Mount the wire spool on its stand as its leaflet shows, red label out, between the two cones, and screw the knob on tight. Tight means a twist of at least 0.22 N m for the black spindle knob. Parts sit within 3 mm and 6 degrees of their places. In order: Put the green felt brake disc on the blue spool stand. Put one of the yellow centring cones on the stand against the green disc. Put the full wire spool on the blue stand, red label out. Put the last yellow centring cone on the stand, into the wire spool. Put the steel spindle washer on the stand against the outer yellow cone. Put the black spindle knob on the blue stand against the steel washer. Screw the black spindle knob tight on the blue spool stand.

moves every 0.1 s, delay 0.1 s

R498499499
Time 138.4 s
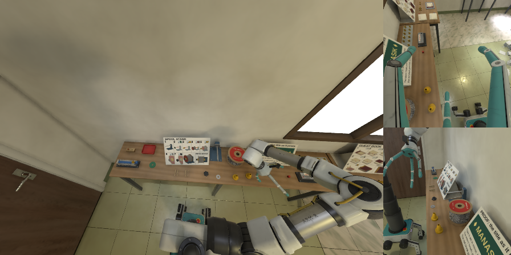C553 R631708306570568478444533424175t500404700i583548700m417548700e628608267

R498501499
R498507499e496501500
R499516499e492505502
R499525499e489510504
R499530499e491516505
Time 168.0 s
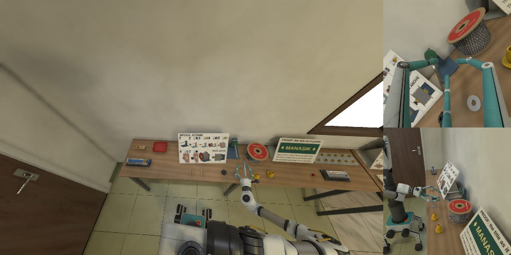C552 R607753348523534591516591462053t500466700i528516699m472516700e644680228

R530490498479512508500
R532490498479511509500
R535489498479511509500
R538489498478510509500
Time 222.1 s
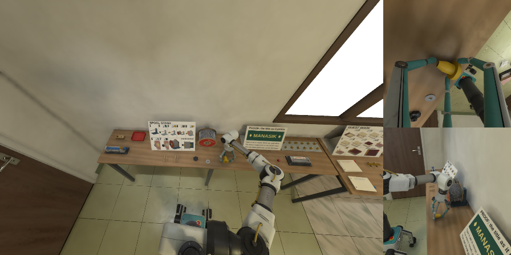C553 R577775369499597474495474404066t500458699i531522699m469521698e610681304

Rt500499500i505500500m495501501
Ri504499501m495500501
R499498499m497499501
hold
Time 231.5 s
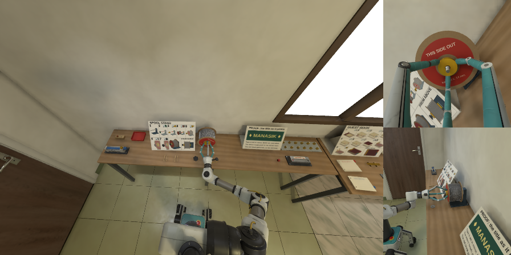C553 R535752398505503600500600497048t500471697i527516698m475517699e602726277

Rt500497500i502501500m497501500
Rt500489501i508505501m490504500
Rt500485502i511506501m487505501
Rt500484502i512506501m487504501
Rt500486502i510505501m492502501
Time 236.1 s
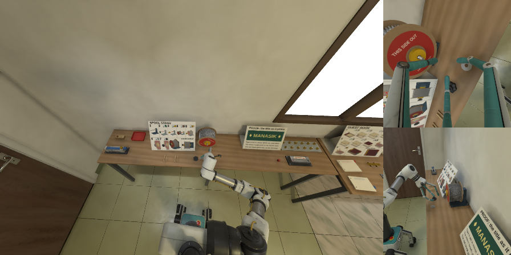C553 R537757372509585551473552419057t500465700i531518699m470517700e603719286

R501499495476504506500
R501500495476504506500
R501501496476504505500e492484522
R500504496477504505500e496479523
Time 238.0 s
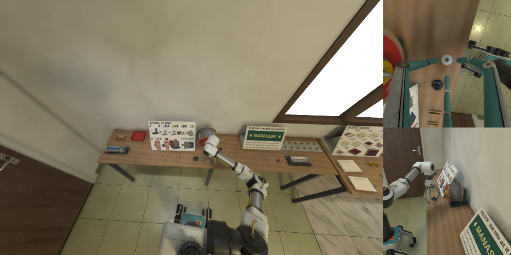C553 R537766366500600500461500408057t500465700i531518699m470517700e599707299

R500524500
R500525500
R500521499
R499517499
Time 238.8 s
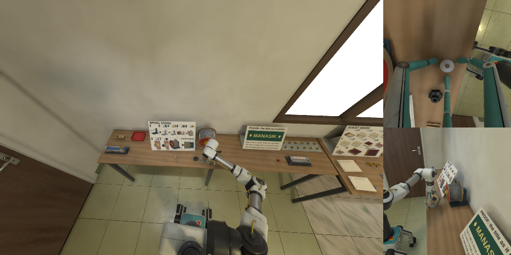C553 R538778366500600500461500408057t500465700i531518699m470517700e598711297

hold
hold
Rt500506500i496498500m505497500
Rt500511500i491495500m510494500
Rt500512500i490494500m511494500
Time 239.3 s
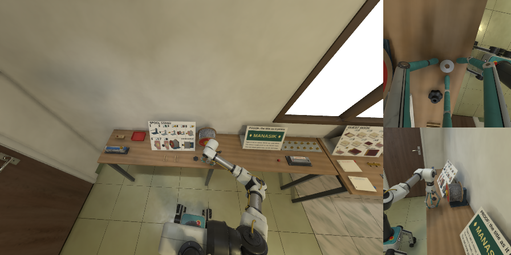C553 R538778366500600500461500408046t500471700i527515699m475514700e598711297

Rt500512500i490494500m511494500
Rt500503500i490494500m501499500
Rt500502499i499499500m503498499
Rt500507498i493496498m510494497
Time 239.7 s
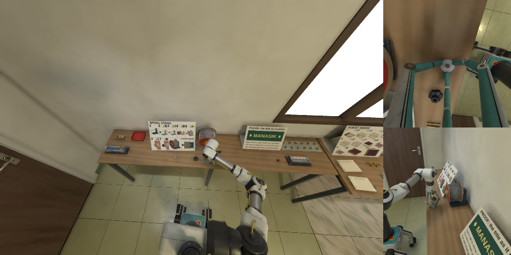C553 R538778366500600500461500408027t500481699i518510699m483510699e598711297

Rt500511497i490495496m513493496
Ri489494496m513493496
Rt500510497i487493496m514492496
Rt500511497m515491495
R499501499500500500500i486493495
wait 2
R499498499
R499495499
R499490499
R499484499501500500500t500507498i491495497m511494497
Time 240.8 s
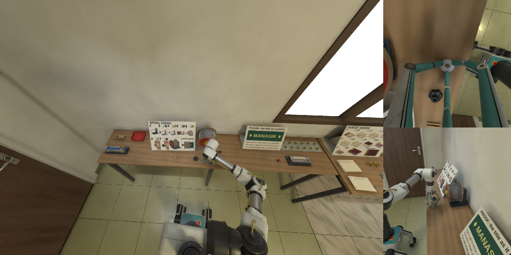C553 R538777366500600500461500408027t500482699i518510699m482510699e599711297

R499480499504499499500
R498479499507499499500
R497480498510498497500
R497483498513498497500
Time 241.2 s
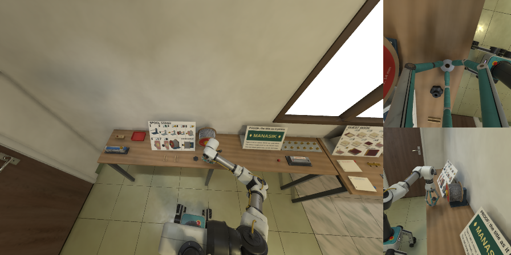C553 R538771366501600505461505408027t500482699i518510699m483510700e601709296

R496486498517497496500
R496489498520496495500
R495491497522496495500
R495492497523496494500
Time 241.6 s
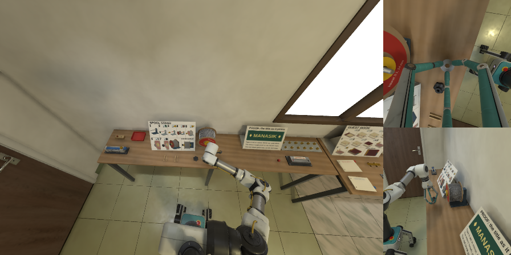C553 R537767367505597524465524409027t500482699i518510699m483510700e604710292

R494493497523496495500
R494493497523496495500
R495493498523496495500
R495493497523496494500
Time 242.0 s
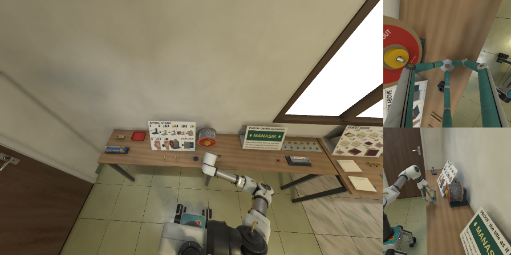C553 R536765368509588548471548417027t500482699i518510699m483510700e607714287

R495493498523496494500
R495494498523496495500
R495494498524495495500
R495495498524495495500
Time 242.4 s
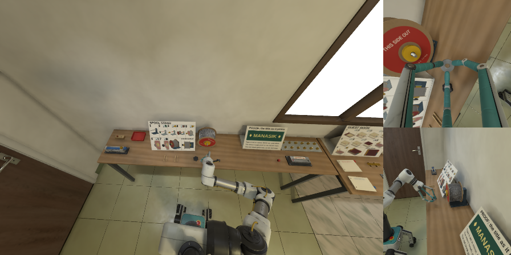C553 R535762370511572568478569431027t500482699i518510699m483510700e609717281

R496495499524496494500
R496495499523496494500
R496495499523496494500
R496495499523495495500
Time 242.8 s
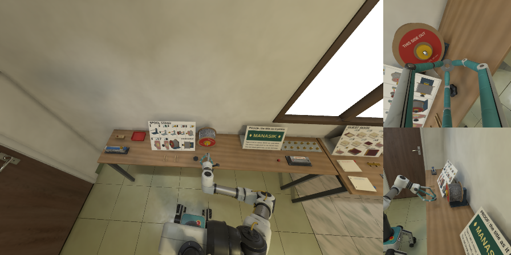C553 R534759371511551585485586450027t500482699i518510699m483510700e610720276

R496496500523495495500
R495496500523495495500
R495496501523496494500
R495497500522496495500
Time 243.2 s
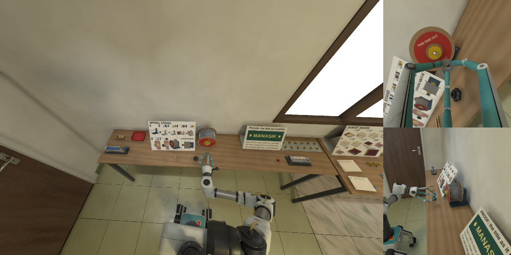C553 R533756372509528596493596473027t500482699i518510699m483510700e609723273

R496497500520496495500
R497497500517496496500
R498498500513497497500
R498498500509498498500
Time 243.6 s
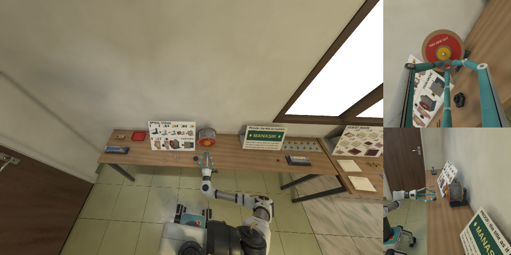C553 R532754373506506600498600494027t500482699i518510699m483510700e608724272

hold
hold
hold
hold
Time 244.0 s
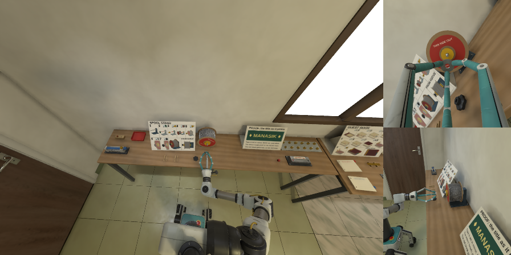C553 R532753373505500600499600500027t500482699i518510699m483510700e608724272

R500498504
R502497510501501500500
R504496519e498495510
R506496526501502499500e497494513
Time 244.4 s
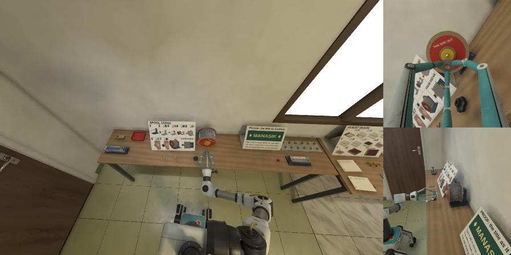C553 R533753376505500600499600500027t500482699i518510699m483510700e607724273

R506495529e497494514
R505496528500502499500e496495512
R504496523e497496510
R502497518
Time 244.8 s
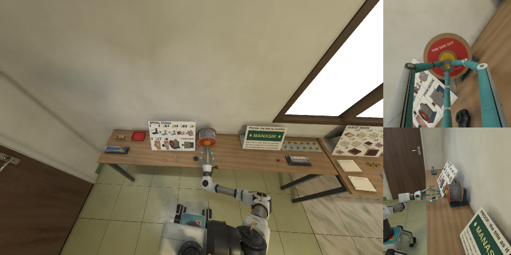C553 R535752385508499600500600501027t500482699i518510699m483510700e606723278

R500499514
R500499512
R500499512
R500498511
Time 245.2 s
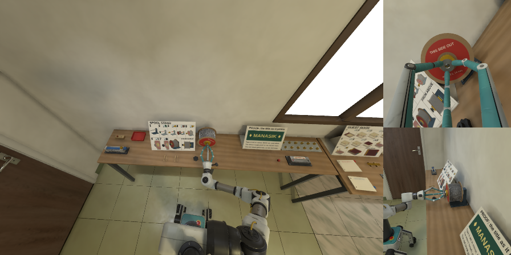C553 R535752389508499600500600501027t500482699i518510699m483510700e605722279

R500498511
R500499510
R500499508
R499499505
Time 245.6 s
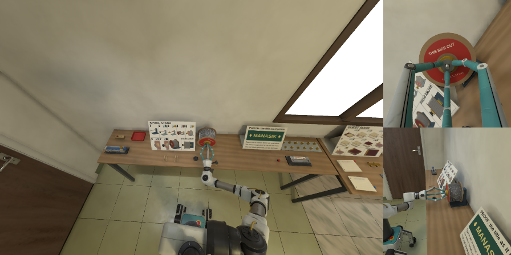C553 R536752393508499600500600501027t500482699i518510699m483510700e604722281

R499498503
hold
hold
Rt500508498i490494497m512493496
Rt500502499i495497498m506496498
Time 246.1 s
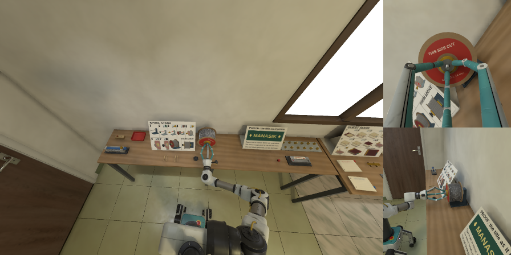C553 R535752393507500600500600500027t500482699i518510699m483510700e604722281

Rt500491500i505503499m495503499
Rt500483501i512507500m488507500
Rt500484501i513508501m486508501
Ri508505501m489506501
Rm496502500
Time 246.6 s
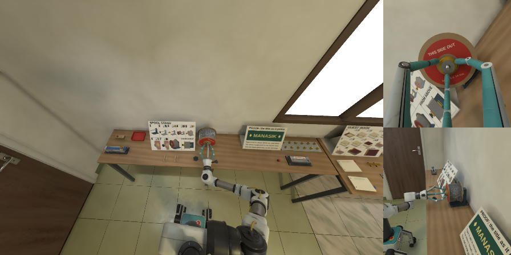C553 R536752394508499600500600501056t500466700i530517699m471517700e604722281

Rm499500500
Rm501499500
hold
R499499498
R498499493
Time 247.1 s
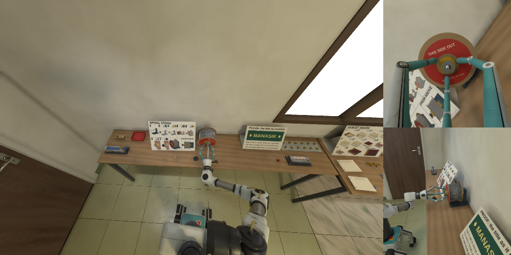C553 R536752394508499600500600501058t500465699i531518699m469518700e604722281

R498499486
R498499477
R498499470
R498499470e508501489
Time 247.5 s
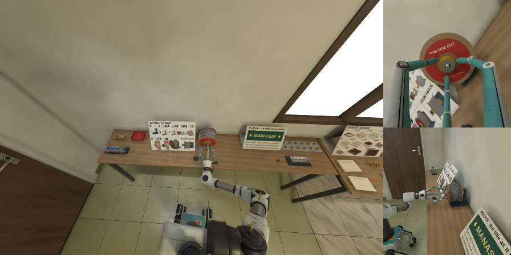C553 R535752389508499600500600500058t500465699i531518699m469518700e605722278

R497499475
R498499484
hold
hold
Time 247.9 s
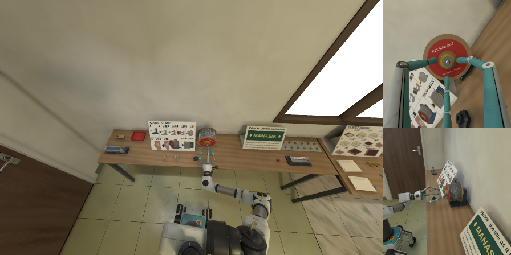C553 R535752382508500600500600500058t500465699i531518699m469518700e607723276

hold
hold
R496499496499500500500t500497500i503501500m498502500
R492500493498500500500
R485502487495500501500i502501500
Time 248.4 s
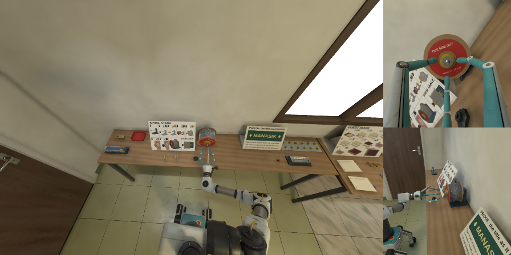C553 R535752381508500600500600500061t500463699i532518699m468518700e606723276

R479504481493500501500
R472506474490499501500m499500500
R467508468488499500500
R462509464486499501500
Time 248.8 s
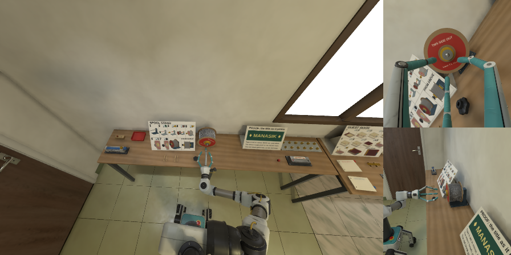C553 R528754375507508599499600492064t500462699i533519699m467519700e604726274

R460510463486499501500e481515496
R462512468486499501500
R467513475488499500500
R473514483490499500500
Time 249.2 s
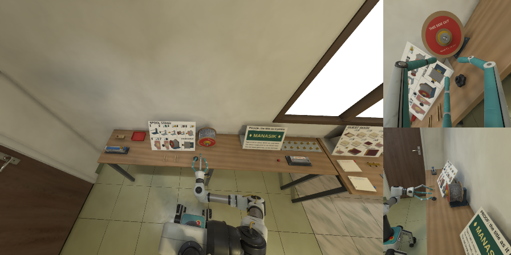C553 R516759364506524597499597476064t500462699i533519699m467519700e597731274

R480513490492500500500
R487510497
R493508502497500500500
R496505503
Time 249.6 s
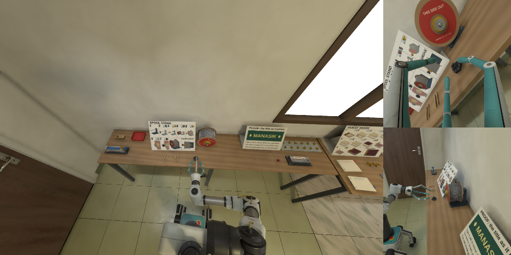C553 R510764361506532595499595468064t500462699i533519699m467519700e593734274

hold
hold
hold
hold
R498502502500502500500
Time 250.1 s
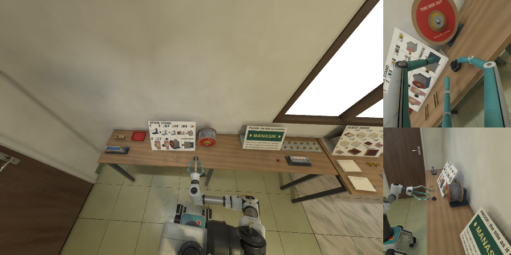C553 R510765362505532594499595468064t500462699i533519699m467519700e593734274

R498505506500504500500
R497510513500506500500
R497513518500506500500
R498516520500505500500
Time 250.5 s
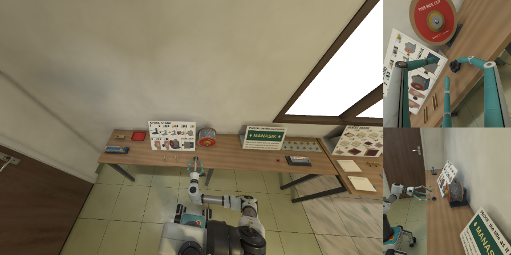C553 R510768364509532594497595468064t500462699i533519699m467519700e588736275

R499516520500504500500
R500514518
R501511515
R500508511
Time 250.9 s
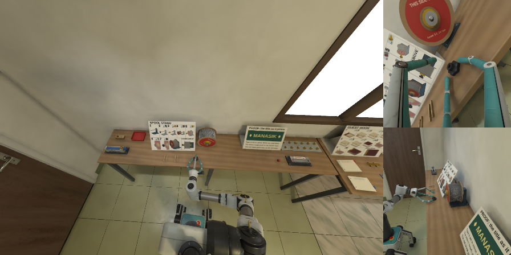C553 R510773371514532594496595468064t500462699i533519699m467519700e584736277

R500505506
R500502503
hold
hold
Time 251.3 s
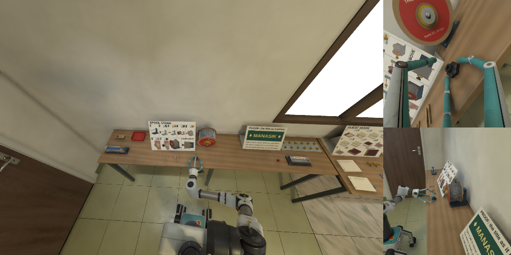C553 R510774373514532594495595468064t500462699i533519699m467519700e584736277

hold
Ri500501500
Rm500501500
R499500500
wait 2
R499501499t500503500i498500500m503500500
Rt500505500i496498500m505498500
R499502498t500505500i495498500
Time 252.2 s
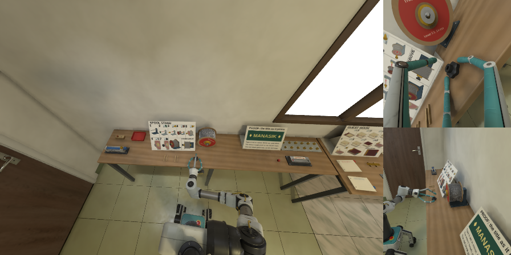C553 R510775373514533594495595468059t500465699i532517699m469517700e584736277

R499502498t500505500i495499500m505498500
R499502498t500505500i495499500m505498500
Rt500502500i497500500m503500500
Rt500505498i492497498m508497498
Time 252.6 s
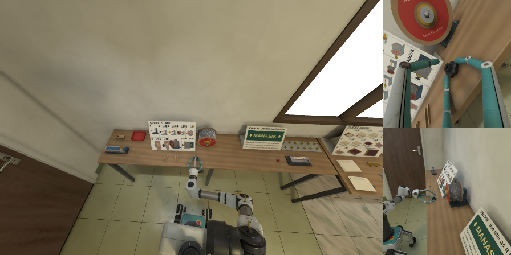C553 R510775373513533594496595468048t500471699i528514700m473514700e584736277

R499501499t500508498i487495497m513495497
Rt500509498i485494496m514494496
hold
Rt500493502i498504501m502504501
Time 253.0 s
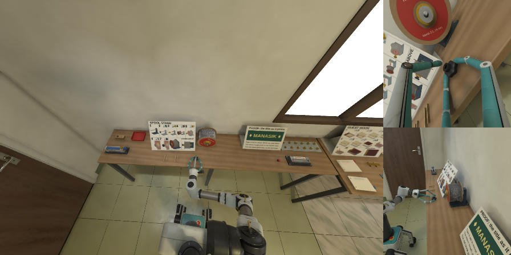C553 R510776373513533594496595468038t500480697i526510698m474510699e584736277

Ri497505501m502505501
Rt500494502i497506501m503506501
Ri495504500
R499499500i495504500m504504500
R499497500499500500500i494504500
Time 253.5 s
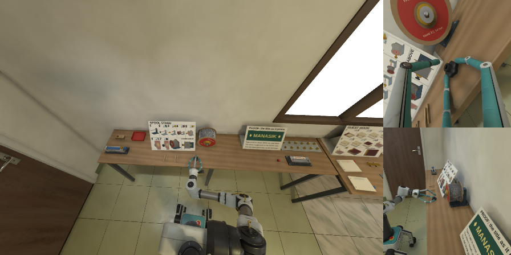C553 R510775373513532594496595468047t500472700i528514700m473514700e584736277

R500494500497500501500m505503500
R500491500493499501500i493503499m505502499e508494506
R500488501488499502500i493501499m506501499
R500487501483499502500m506500498
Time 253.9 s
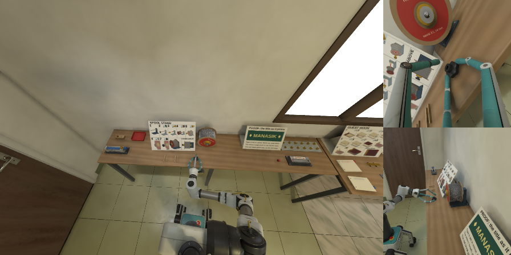C553 R510774373513537592495593463049t500472700i526518701m473517701e586735278

R500487501479499503500i493498498m507498498
R499489500476499503500i493497498m508497498
R499490500475498503500i492497498m508497498
R499490501475498503500i492497498m509497498
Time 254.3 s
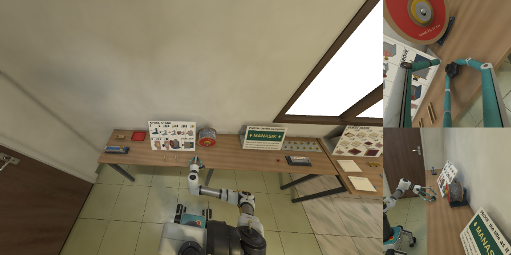C553 R511772373511558581492582443048t500472700i526517700m473517700e587732282

R499491501475498503500i492497498m509497498
R499492501475498503500i491496498m509497498
R499494501474498503500m510496498
R499494501474498503500i491497498
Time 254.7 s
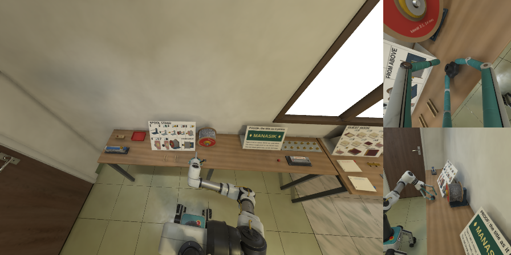C553 R511771372507578562491563423047t500472700i526515700m473516700e586728289

R499495501474498502500i490497498m511497498
R499496501475499502500m511497498
R499497501475499502500
R499499501475499502500i489498498
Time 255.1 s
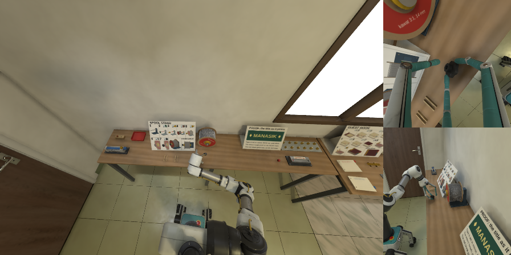C553 R511771371504592538492538408046t500472700i527514700m474514700e582723296

R498499502474498502500i488498497m511498498
R499500502474498502500
R498501501474498502500m512498498
R498502501475498502500i488498498e484472528
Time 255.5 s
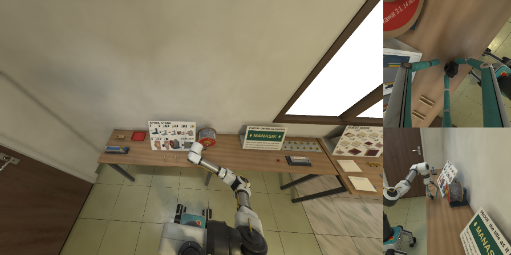C553 R511772370501599510493510401046t500472700i526514699m474514700e576717304

R498503500477499502500e488466529
R499503501480499502500i487498498m513498498e489467526
R500504500484499502500i487498497m513498497
R500504501489500501500i486499497m514498497
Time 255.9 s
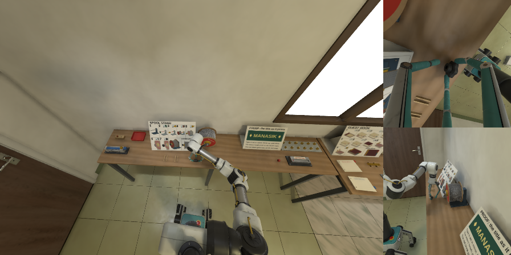C553 R510774368499599485494485401046t500472700i526514700m474514700e571708311

R500505501
hold
R499502500m515498497
Ri485499497
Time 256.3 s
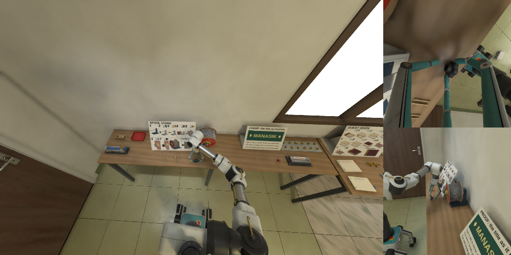C553 R510775368499597477495477403046t500472700i526514700m474514700e569707313

hold
hold
Ri484499497m516499497
R499501499t500497500i487500497m513500497
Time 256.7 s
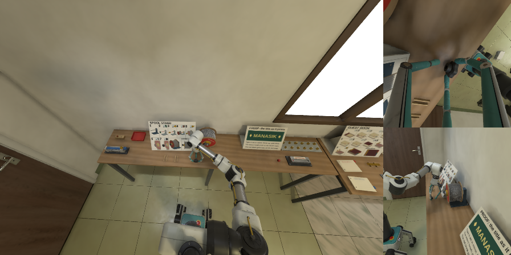C553 R510775369499597477495477403046t500472700i526514700m474514700e569707313

R499501500t500491500i493504497m507504497
R499501502t500490500i495505497m505505497
R500501502t500494500i496505498m503505498
R500500502501500500500i497502499m502503499
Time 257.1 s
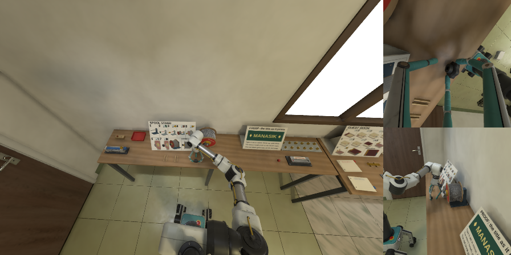C553 R510776369499597477495477403056t500462700i527519698m473519698e569707313

R500499501503500500500i498501500m501501500
R499498499507500499500i499500500m501500500
R499497497513500499500i500500501m500500501
R499496494518500499500i501499501m499499501
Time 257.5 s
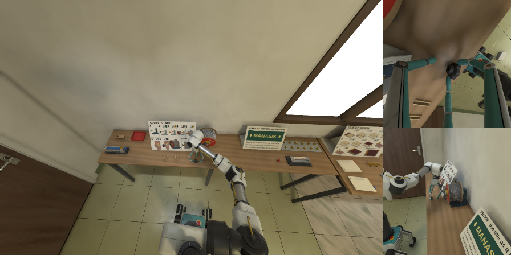C553 R511776370499598482494482402059t500462700i527521698m472521698e571708312

R499495492521500499500i502499501m498499501
R498495492523500499500i504499501m497499500
R498496492524500499500i504499501m496499501
R498496492525500499500i503500500
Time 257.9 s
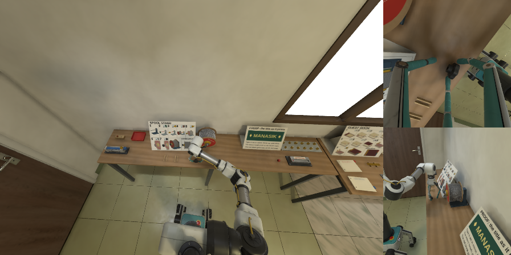C553 R511775370501600505494505400061t500462700i531519700m469520699e581712306

R498497491525500499500i502500500m498500500
R498496491525500499500
R498497490525500499500
R498498491525500499500
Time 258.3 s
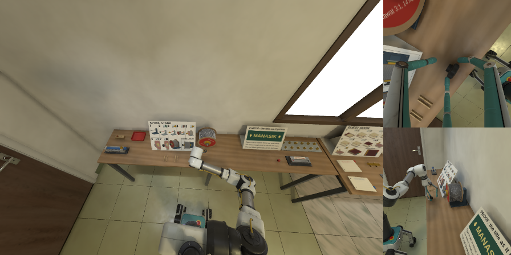C553 R511774369502595533494533406064t500462700i533519700m467519699e588717298

R498499490525500498500
R498499490526500498500
R498500491526499498500
R498500491526499499500
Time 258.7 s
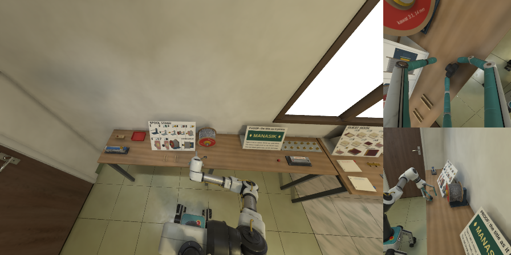C553 R511773368503582557495557418064t500462700i533519700m467519699e592722291

R498501491525499499500
R499501491525500499500
R498502491526500498500
R498503491526500498500
